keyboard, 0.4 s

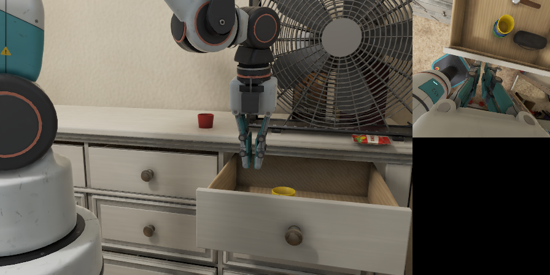R 96 199 729, 4 99 15, 96 0 -27, 10. Camera 415, 0 22 98, 100 0 0

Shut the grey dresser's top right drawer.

> d21 f74 s39 i5 l1 x10
